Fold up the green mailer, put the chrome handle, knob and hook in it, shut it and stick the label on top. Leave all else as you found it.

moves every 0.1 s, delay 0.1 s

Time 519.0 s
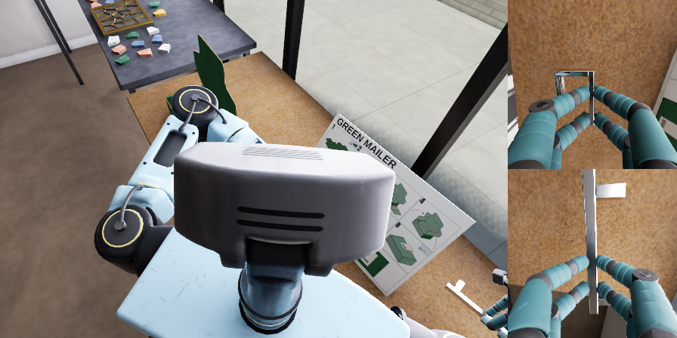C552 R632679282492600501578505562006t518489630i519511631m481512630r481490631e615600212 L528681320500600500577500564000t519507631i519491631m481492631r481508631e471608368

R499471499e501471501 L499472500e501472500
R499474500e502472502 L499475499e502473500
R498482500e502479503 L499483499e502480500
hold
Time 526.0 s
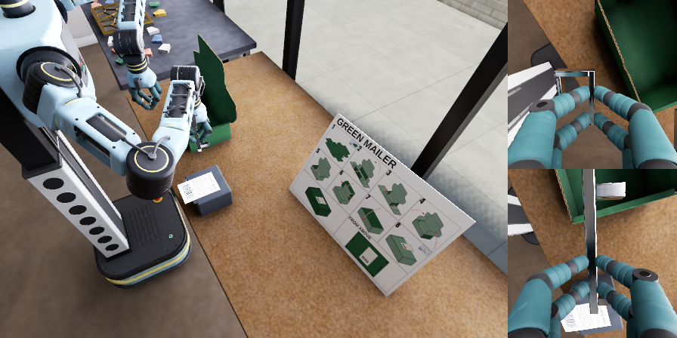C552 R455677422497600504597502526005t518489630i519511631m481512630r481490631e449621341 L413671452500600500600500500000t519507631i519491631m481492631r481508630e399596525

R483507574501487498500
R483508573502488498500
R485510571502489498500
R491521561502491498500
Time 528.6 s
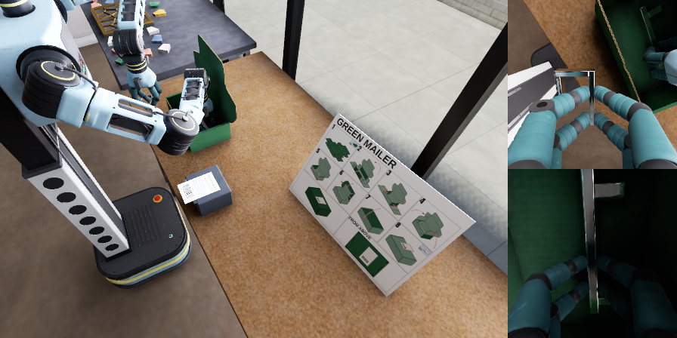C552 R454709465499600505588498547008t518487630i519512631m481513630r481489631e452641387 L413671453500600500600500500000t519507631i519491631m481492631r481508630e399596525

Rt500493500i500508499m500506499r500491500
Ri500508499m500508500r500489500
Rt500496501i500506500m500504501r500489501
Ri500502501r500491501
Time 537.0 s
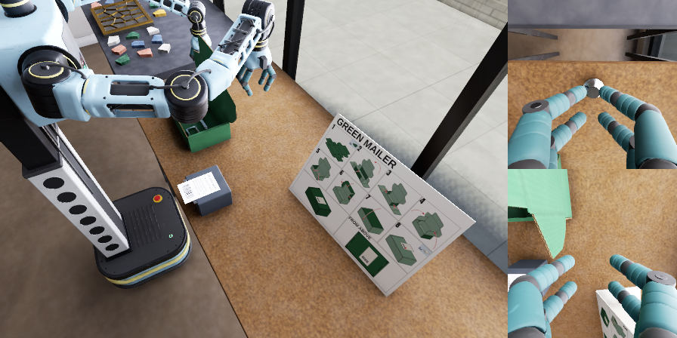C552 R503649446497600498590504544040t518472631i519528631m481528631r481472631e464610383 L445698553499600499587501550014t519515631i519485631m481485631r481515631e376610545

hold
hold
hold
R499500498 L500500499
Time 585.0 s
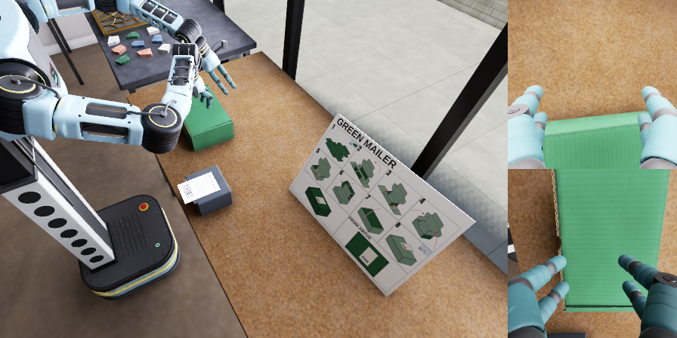C552 R450679458494599513589500545059t518462631i519538631m481545632r481462631e446626375 L472677495545589503538484409112t518566631i519434631m481434631r481567631e377608519

R535484451e504486459 L466480554
R525489464m500498500 L475487539
hold
hold
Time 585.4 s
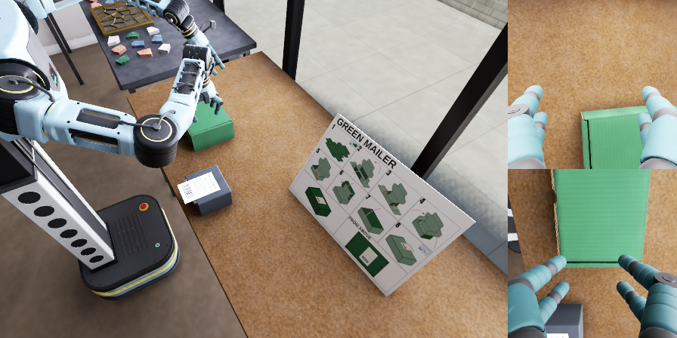C552 R461673443494599513589500545059t518462631i519538631m481539631r481462631e448622361 L462669512546589503538484409112t518566631i519434631m481434631r481567631e364603530

L498500501
hold
hold
hold
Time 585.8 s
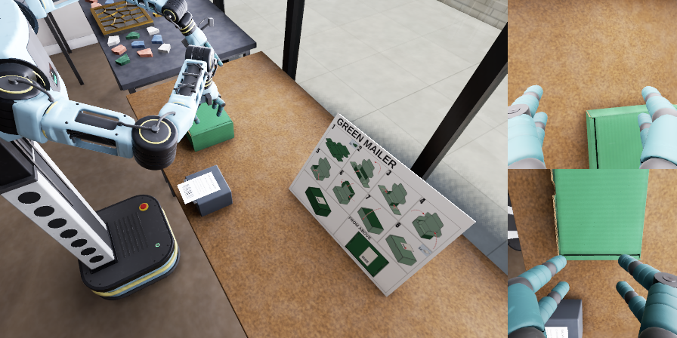C552 R462673441493599513589500545059t518462631i519538631m481538631r481462631e448621360 L461669514545589503538484409112t518566631i519434631m481434631r481567631e363603531

R483505499506490509500t500506500i500494500m500494500r500506500 L497501490491490501500t500495500i500506500m500506500r500495500
R469510499512481517500t500512500i500488500m500488500r500512500 L496503481481479503500t500488500i500512500m500512500r500489500
R459512497518474523500t500512500i500488500m500488500r500512500 L495505474474471505500m500512500r500487500
R458510494522472525500t500510500i500489500m500488500r500512500 L494505474472469507500t500489499i500511499m500511499r500488500
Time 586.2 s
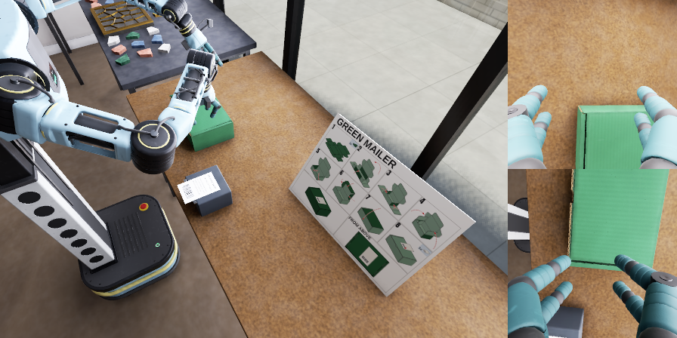C552 R456675442480596518582506557045t518470631i519531631m481531631r481469631e447623358 L460670510543590498551474418100t518557632i519442632m481442632r481560631e363604530

R462507491527473524500t500505499i500492498m500492498r500508498 L492504476472469509500t500489500i500511500m500511500r500488500
R466505488531476522500t500503500i500496500m500496500r500504500 L491503480472469510500t500489500i500511500m500511500r500488500
R471503484534480519500t500505499i500492498m500492498r500508498 L490503482472469511500t500488500i500512500m500512500r500488500e501507499
R476501479537483517500t500510497i500484495m500484495r500516495 L489503485473469512500t500489500i500511500m500511500r500488500e500505500
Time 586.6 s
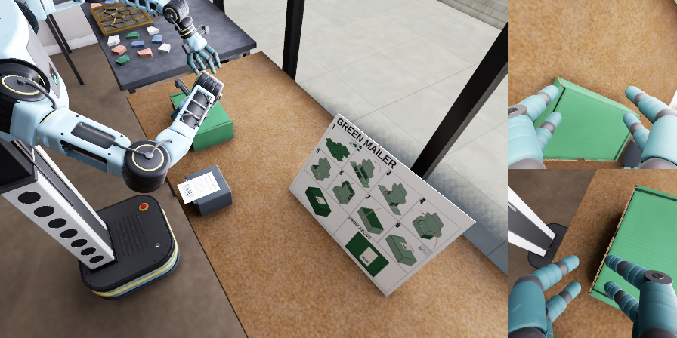C552 R442677439449578535559503580029t518477631i519523631m481523631r481478630e443630350 L457671502537591483579459454074t518544631i519454631m481454631r481546631e363607530

R482500472540487513500t500502499i500496499m500496499r500504499 L487503487473469514500t500488500i500511500m500511500r500488500e497506501
R487500466542491510500t500497502i500505502m500505502r500495502 L486502490474470515500t500488500i500512500m500512500r500488500
R492500460544496505500t500494502i500509503m500509503 L485502493474470516500t500488500i500512500m500512500r500488500
R495500454544500501500 L484503495474470517500t500488500i500512500m500512500r500488500
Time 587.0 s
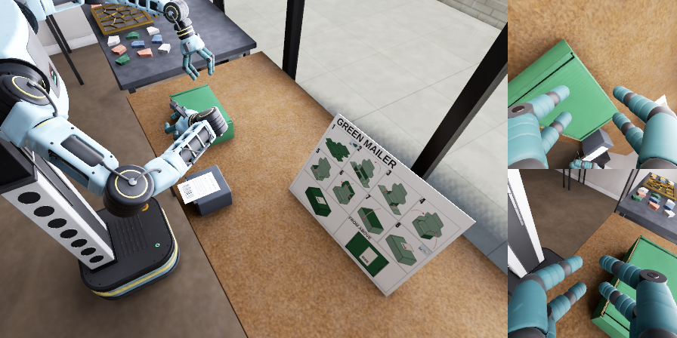C552 R436676430432549555548473583021t518480630i519518630m481518630r481482630e435635338 L453672497532589467594466498046t518530631i519467631m481467631r481532631e362609531

R499500446543505496500 L484503497474471518500t500487500i500512500m500512500r500488500
R501500439541510491500 L483503499476473518500t500489500i500513500m500513500r500488500
R502500434538514486500 L488501500483481513500t500494500i500511500m500511500r500489500
R503499431535516482500e467475461 Lt500497500i500506500m500506500r500495500
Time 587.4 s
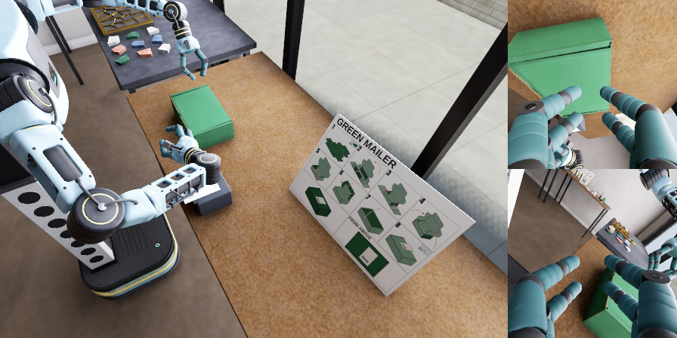C552 R436676412439519576550434557028t518478631i519522631m481522631r481478631e423634322 L448673496528583452592491537018t518515631i519481632m481481631r481519631e358612532

R502497433529517480500e471474468 Lt500497499i500503499m500503499r500498499
R501495438523516480500e466482473 Lt500499500i500502500m500502500r500498500
R500493440519516478500e457489476
R498490437516517475500e442503479 Li500501500m500501500
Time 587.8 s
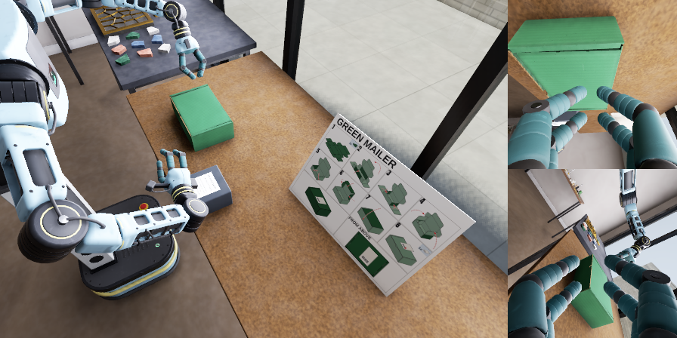C552 R438674391458504590539411522028t518478631i519522631m481522631r481478631e412624310 L447673496527582449591496542011t518513631i519486631m481486631r481514631e357613532

R497486432514517472500e427514485
R496482429511518469500e420522494
R495483440507514474500e434521502
R495490463504509484500
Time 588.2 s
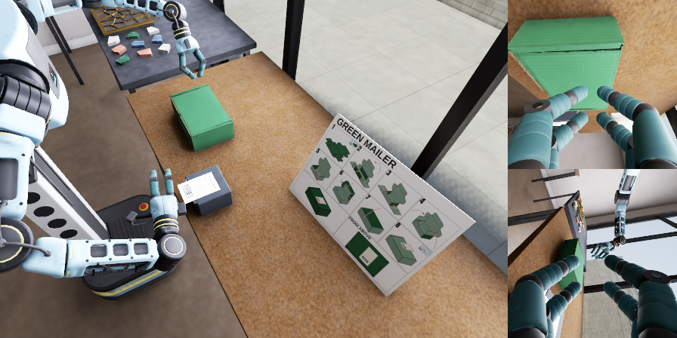C552 R438669369478501597510401503028t518478631i519522631m481522631r481478631e390627304 L447673496527582449591496542010t518513631i519487631m481487631r481513631e357613532

R497496484
hold
hold
hold
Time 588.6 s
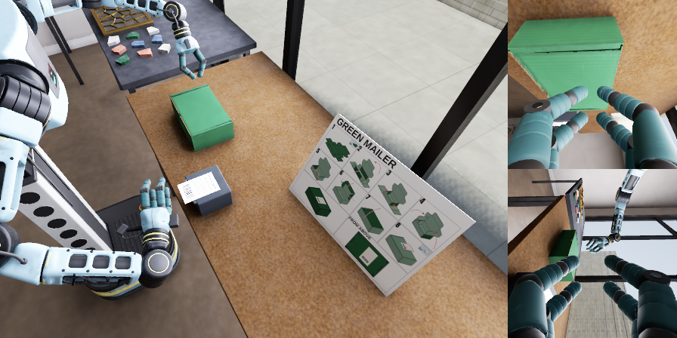C552 R438668362483501599500400501028t518478631i519522631m481522631r481478631e380630305 L447673496527582449591496542010t518513631i519487631m481487631r481513631e358613532

R498499500 L498499500500500500500
hold
R499499501
R499500502
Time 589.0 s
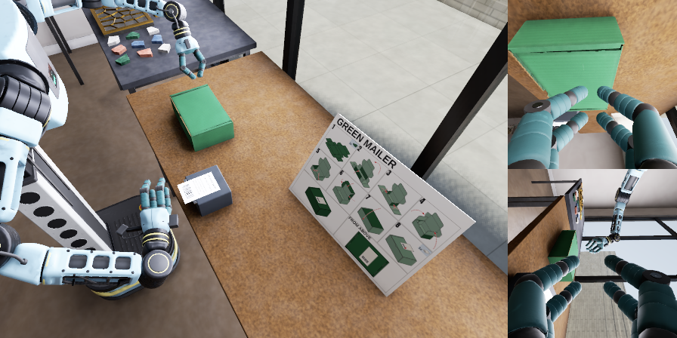C552 R437668362483500598500400500028t518478631i519522631m481522631r481478631e380631305 L447673496527582449591496542010t518513631i519487631m481487631r481513631e358613532

hold
hold
hold
B500499500
B501491503
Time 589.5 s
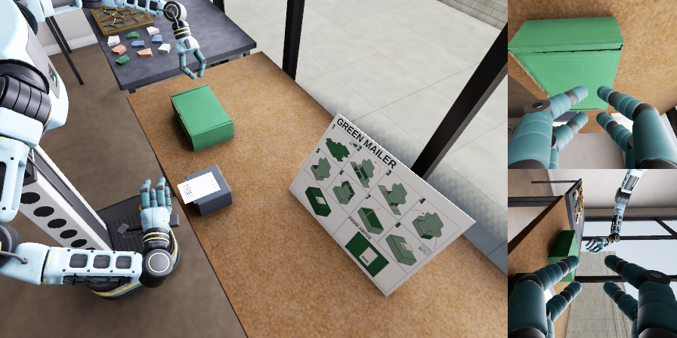C552 R437668363483500598500400500028t518478631i519522631m481522631r481478631e380631305 L447673496527582449591496542010t518513631i519487631m481487631r481513631e358613532

B503477508
B505465512
B506462512
B504470510
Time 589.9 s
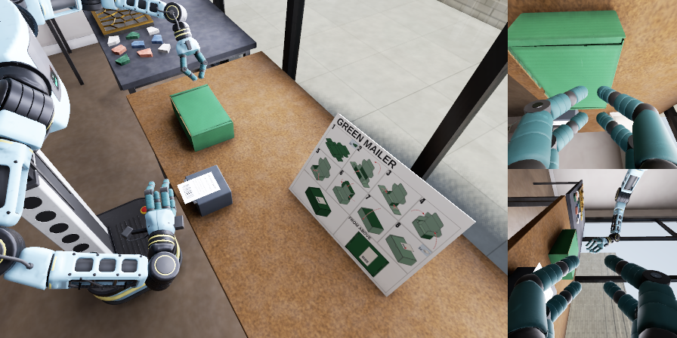C552 R442667359481501598500400501028t518478631i519522631m481522631r481478631e387631299 L450673493528582449590496544010t518513631i519487631m481487631r481513631e360613526

B502484505
hold
hold
hold
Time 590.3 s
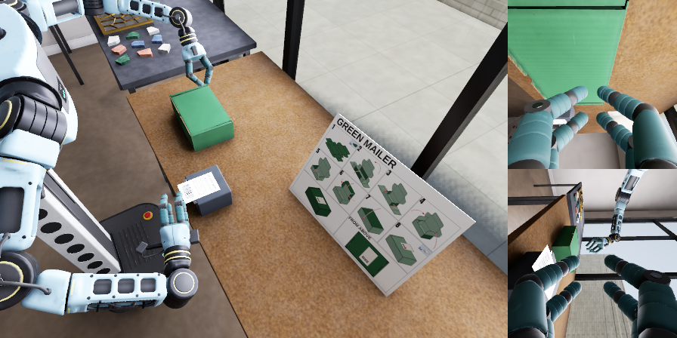C552 R450668352479500598501400500028t518478631i519522631m481522631r481478631e393631293 L454673486529582451589496545010t518513631i519487631m481487631r481513631e363613520

hold
hold
R500500498
hold
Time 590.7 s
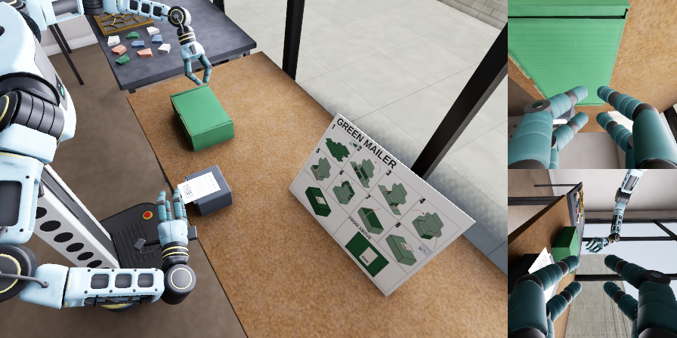C552 R449668353479500598501400500028t518478631i519522631m481522631r481478631e394631294 L454673487529582450589496545010t518513631i519487631m481487631r481513631e363613520

hold
hold
hold
hold
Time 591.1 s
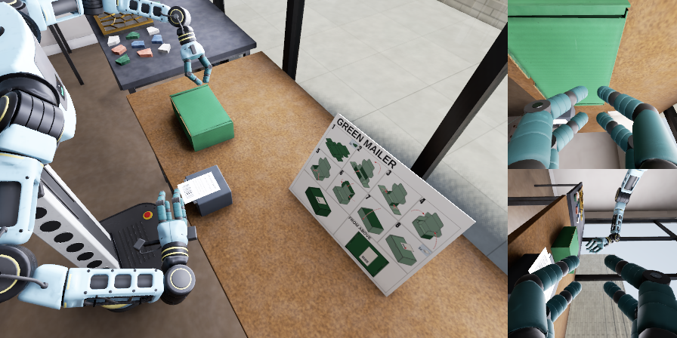C552 R449668353479500598500400500028t518478631i519522631m481522631r481478631e394631294 L454673487529582450589496545010t518513631i519487631m481487631r481513631e363613520

R499517500e501515508
R498535500e502531517
R499549501e506540523
R499553502e511536524
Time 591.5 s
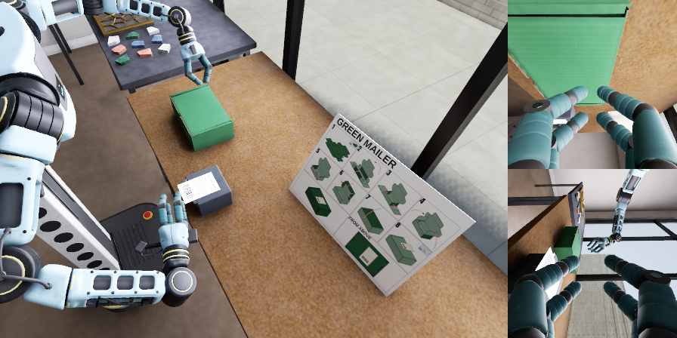C552 R449673353479500598500400500028t518478631i519522631m481522631r481478631e394635296 L454673487529582450589496545010t518513631i519487631m481487631r481513631e363613520

R499553503e517530522
R499550502e519524521
R499535502499500499500
R499518501
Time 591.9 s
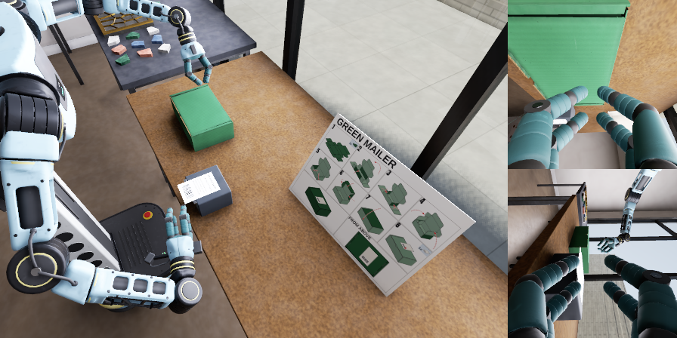C552 R449691353479499598501400499028t518478631i519522631m481522631r481478631e398646304 L454673487529582450589496545010t518513631i519487631m481487631r481513631e363613520

hold
hold
hold
hold
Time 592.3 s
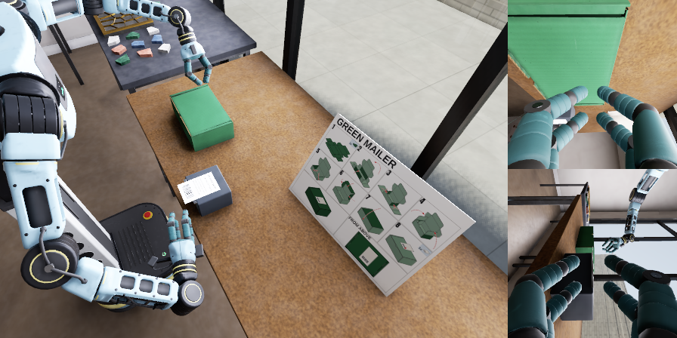C552 R449695354479500598500400500028t518478631i519522631m481522631r481478631e400648306 L454673487529582450589496545010t518513631i519487631m481487631r481513631e363613520

hold
hold
R499500499
R500500499
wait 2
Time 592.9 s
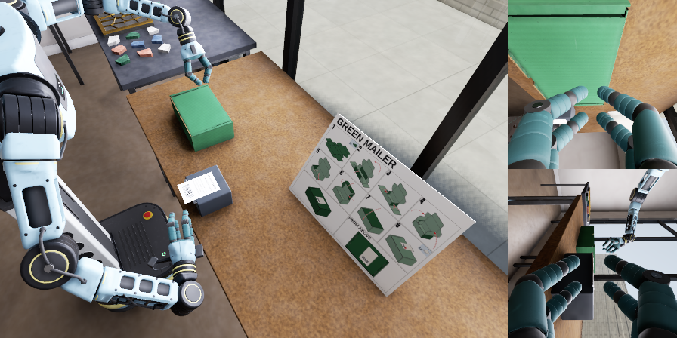C552 R449696353479500598500400500028t518478631i519522631m481522631r481478631e400648306 L454673487529582450589496545010t518513631i519487631m481487631r481513631e363613520

hold
R495499516
R491499532
R489499545
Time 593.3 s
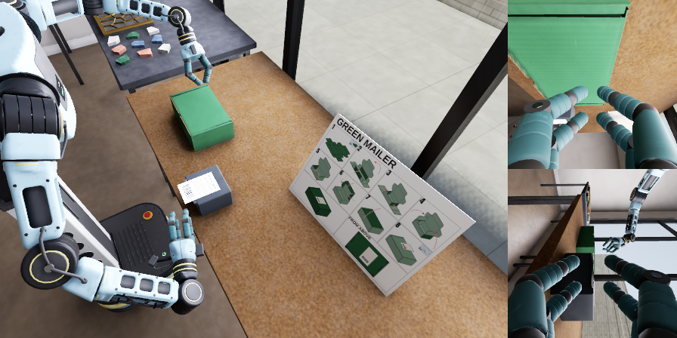C552 R449696356479500598500400500028t518478631i519522631m481522631r481478631e400649306 L454673487529582450589496545010t518513631i519487631m481487631r481513631e363613520

R489499547e488506505
R490499540
R492499531
R495499518
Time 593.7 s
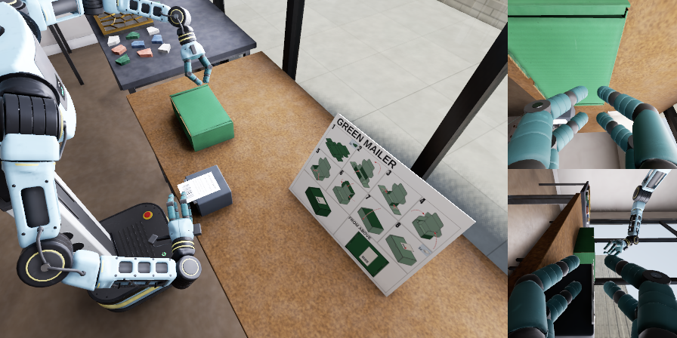C552 R445695371479500598500400500028t518478631i519522631m481522631r481478631e396651308 L454673487529582450589496545010t518513631i519487631m481487631r481513631e363613520

R497500509
hold
hold
R499499500
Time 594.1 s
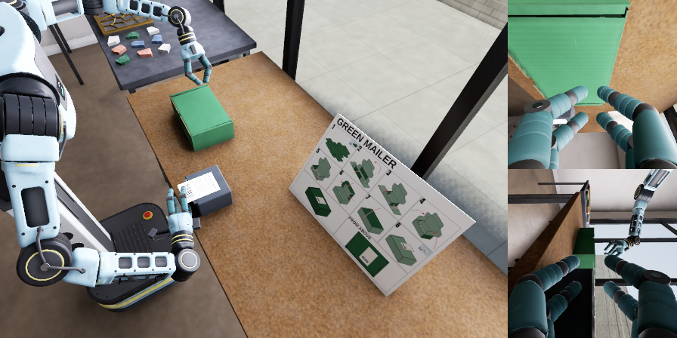C552 R445696374479500598500400500028t518478631i519522631m481522631r481478631e395651309 L454673487529582450589496545010t518513631i519487631m481487631r481513631e363613520

hold
Rt500504500i500495500m500495500r500505500
hold
Rt500504500i500495500r500505500
Rt500504500i500495500m500495500r500505500
Rt500504500i500495500m500495500r500505500
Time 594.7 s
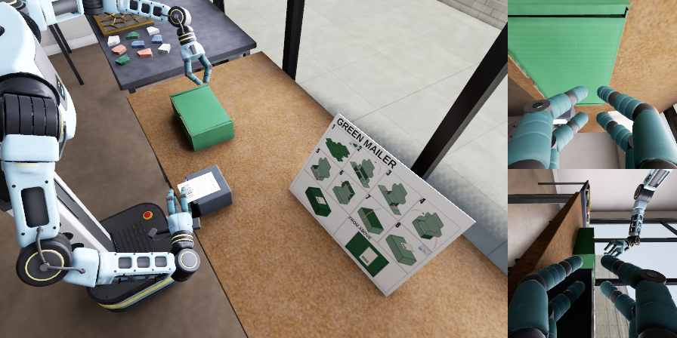C552 R445695374479500598500400500019t518482631i519517631m481517631r481483631e395651309 L454673487529582450589496545010t518513631i519487631m481487631r481513631e363613520

Rt500504500i500495500m500495500r500505500
Rt500504500i500495500m500495500r500505500
Rt500504500i500495500m500495500r500505500
Rt500504500i500495500m500495500r500505500
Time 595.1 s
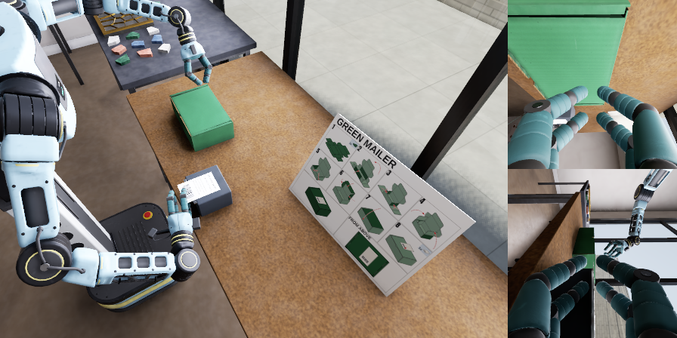C552 R445695374479500598500400500008t518487631i519512631m481512631r481488631e395651309 L454673487529582450589496545010t518513631i519487631m481487631r481513631e363613520

Rt500504500i500495500m500495500r500505500
Rt500504500i500495500m500495500r500505500
Rt500504500i500496500m500500499
Rt500504501m500501500
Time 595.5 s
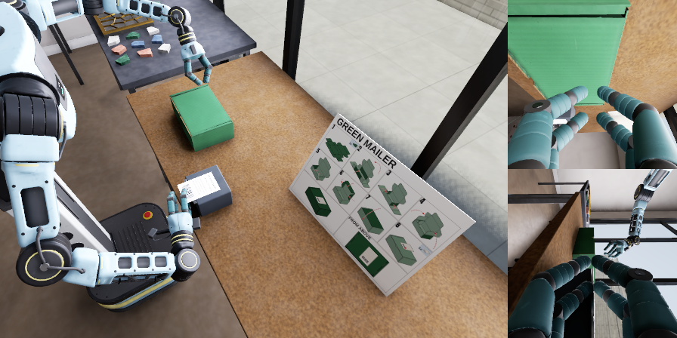C552 R445695374479500598500400500000t518491631i519506631m481508632r481494631e395651309 L454673487529582450589496545010t518513631i519487631m481487631r481513631e363613520

Rt500501500i500498499m500497499r500503499
Rt500502498i500494497m500492497r500506497
hold
Rt500504498i500493497m500491497r500507497
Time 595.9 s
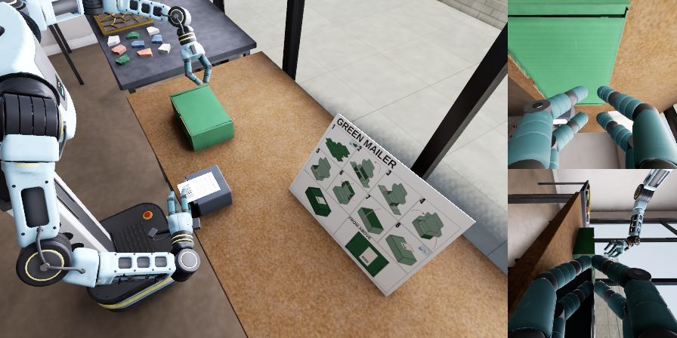C552 R445695374479500598500400500000t518492631i519505631m481509631r481494631e395651309 L454673487529582450589496545010t518513631i519487631m481487631r481513631e363613520

Ri500494498
Rt500503499m500496498r500499499
Rm500496498r500497500
hold
Rr500498499
hold
Rr500500499
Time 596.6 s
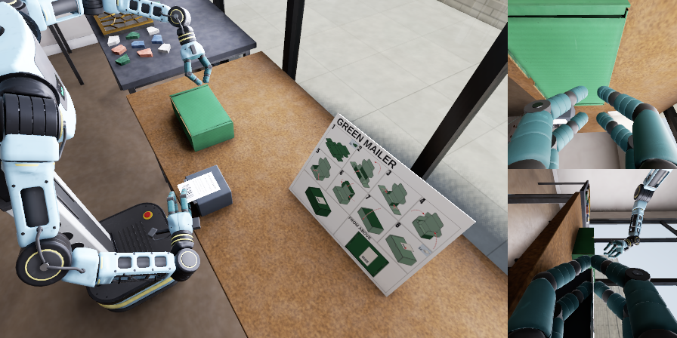C552 R444695374479500598500400500000t518492631i519505631m481507631r481493630e395651309 L454673487529582450589496545010t518513631i519487631m481487631r481513631e363613520

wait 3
Rr500505498
hold
Rr500505498
Rr500506497
hold
Rr500506497
R498493499
R496482499
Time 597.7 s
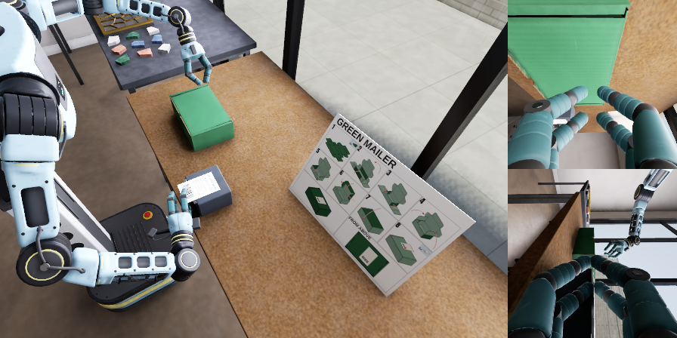C552 R444695374479500598500400500000t518492631i519505631m481508631r481495629e395651309 L454673487529582450589496545010t518513631i519487631m481487631r481513631e363613520

R494467498
R493454498e485478480
R494452510499500502500e489479483
R497459533499500505500e497488490
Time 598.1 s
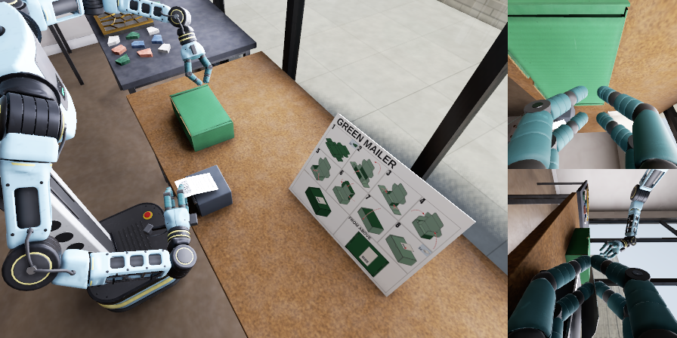C552 R443687374479501598500400501000t518492631i519505631m481508631r481495629e391647305 L454673487529582450589496545010t518513631i519487631m481487631r481513631e363613520

R499471554498500507500
R500481567497500508500
R500487573496500509500r500505498
R500490575495500510500r500504498e529516515
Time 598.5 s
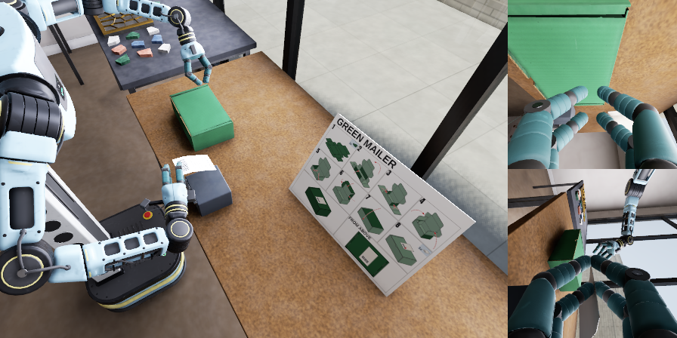C552 R443676388479502598507400503000t518492631i519505631m481508631r481495629e391645303 L454673487529582450589496545010t518513631i519487631m481487631r481513631e363613520

R500491575495501510500e534516518
R501491575494501510500
R501491575494501510500
R501491575494501510500
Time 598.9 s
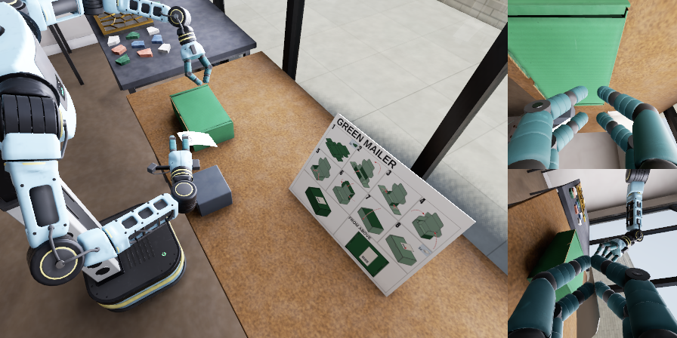C552 R443673414478505597518402509000t518492631i519505631m481508631r481495629e402651309 L454673487529582450589496545010t518513631i519487631m481487631r481513631e363613520

R501491575494501509500
R500491575495501508500
R500491575496500507500
R500491575
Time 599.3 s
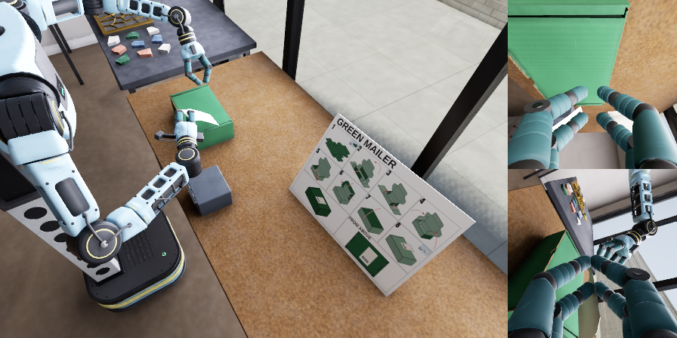C552 R444670440477508597529406515000t518492631i519505631m481508631r481495629e415658322 L454673487529582450589496545010t518513631i519487631m481487631r481513631e363613520

R500492562498500502500
R500494539
R499497516
R499499503499501500500
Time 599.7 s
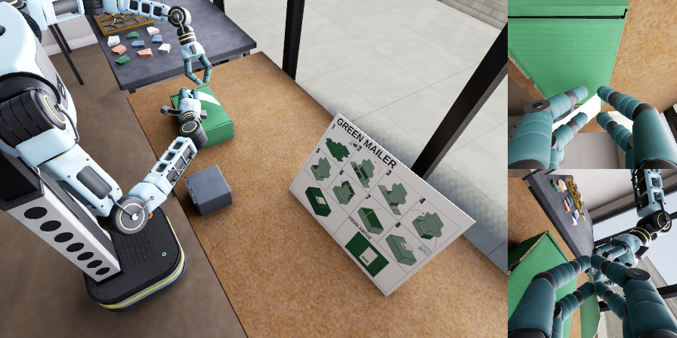C552 R444668461476509597533407517000t518492631i519505631m481508631r481495629e423662339 L454673487529582450589496545010t518513631i519487631m481487631r481513631e363613520

hold
hold
R500510500e499501502
R499519500e495503504
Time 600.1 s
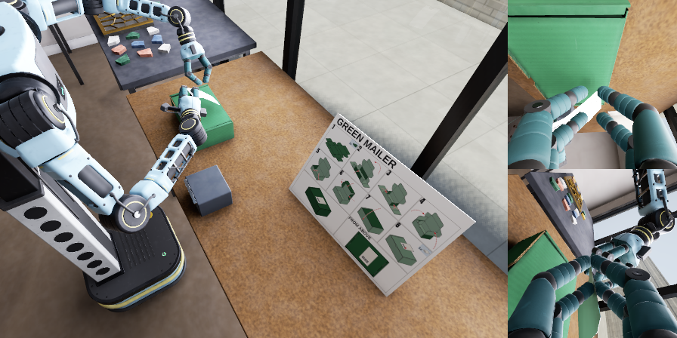C552 R444668462477510597533407517000t518492631i519505631m481508631r481495629e423662340 L454673487529582450589496545010t518513631i519487631m481487631r481513631e363613520

R498524499499501503500e494504504
R498522498497501506500e496503504
R498517498495500510500
R497513498493500514500
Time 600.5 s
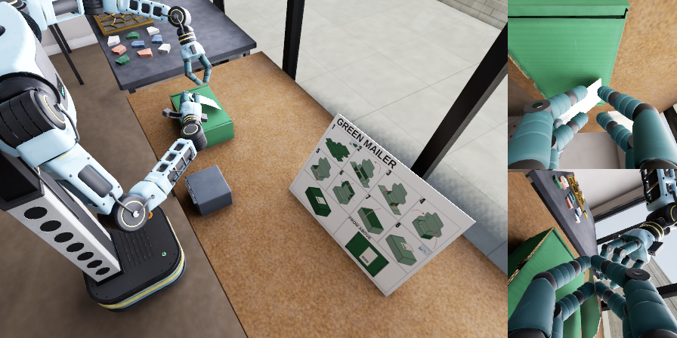C552 R444675462477510597536408518000t518492631i519505631m481508631r481495629e422663341 L454673487529582450589496545010t518513631i519487631m481487631r481513631e363613520

R497509498491500516500
R497507498491500517500
R498505498491500517500
R498504499491500516500 L500500497
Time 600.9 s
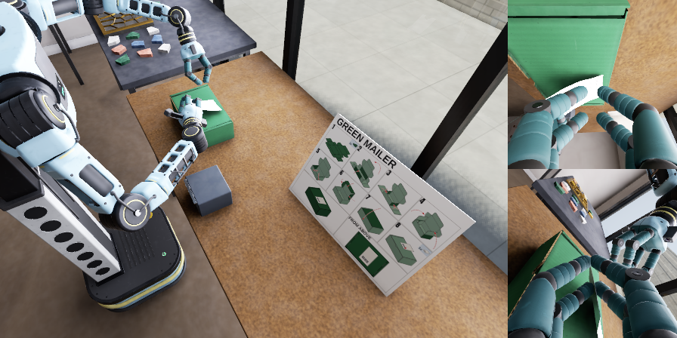C552 R443679462475515596551418526000t518492631i519505631m481508631r481495629e423662341 L454673487529582450589496545010t518513631i519487631m481487631r481513631e363613520

R499502499494500511500 L505505485
L511511471
R500500499499500502500 L516516461
R500499499 L516518459
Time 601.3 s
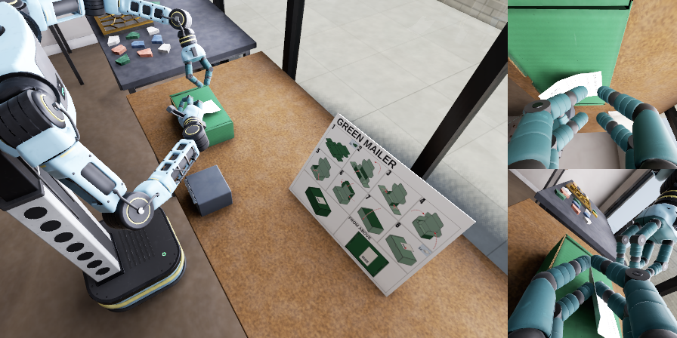C552 R443680462473518595563429532000t518492631i519505631m481508631r481495629e426661341 L455675483529582450589496545010t518513631i519487631m481487631r481513631e365614519

L513522467
L507525478
L503523488
L500519495
